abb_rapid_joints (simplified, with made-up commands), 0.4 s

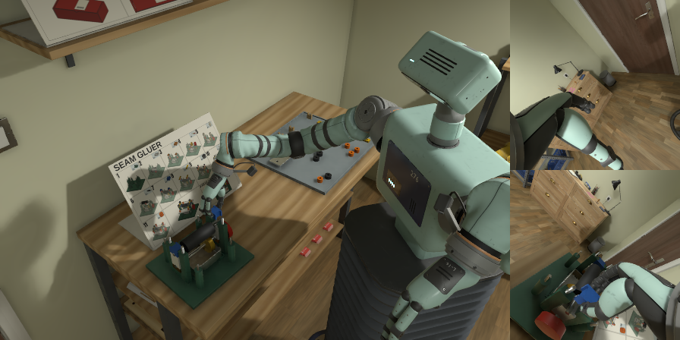R joints 36 41 -15 102 82 -96 27, 524 -221 169, 0 0 -100, 82 57 0, 20, tips 13 22 105, 17 54 105, 4 54 105. L joints 116 119 -70 128 137 -115 92, 318 392 475, 0 0 -100, -94 -34 0, 81, tips 13 10 103, 18 -89 104, 3 -90 105. Torso joints 308. Base. Camera 608 659 992, -18 -77 -61, -97 23 0
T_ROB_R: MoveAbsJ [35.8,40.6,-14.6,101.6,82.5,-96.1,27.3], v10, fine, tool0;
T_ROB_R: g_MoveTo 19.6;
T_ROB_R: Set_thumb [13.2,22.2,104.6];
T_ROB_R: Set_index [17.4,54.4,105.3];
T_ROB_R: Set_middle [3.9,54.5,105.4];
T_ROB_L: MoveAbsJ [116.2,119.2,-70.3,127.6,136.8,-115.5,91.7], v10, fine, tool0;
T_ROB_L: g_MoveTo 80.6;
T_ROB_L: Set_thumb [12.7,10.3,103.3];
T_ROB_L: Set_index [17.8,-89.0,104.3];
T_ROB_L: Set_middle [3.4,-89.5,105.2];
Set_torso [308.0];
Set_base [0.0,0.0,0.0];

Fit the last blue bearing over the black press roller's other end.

T_ROB_R: MoveAbsJ [35.1,40.0,-14.8,101.0,81.4,-95.0,26.2], v30, fine, tool0;
T_ROB_R: g_MoveTo 5.1;
T_ROB_R: Set_thumb [14.0,41.0,98.9];
T_ROB_R: Set_index [16.9,42.6,101.5];
T_ROB_R: Set_middle [4.1,47.7,102.7];
T_ROB_L: MoveAbsJ [116.2,119.2,-70.3,127.5,136.8,-115.4,91.6], v10, fine, tool0;
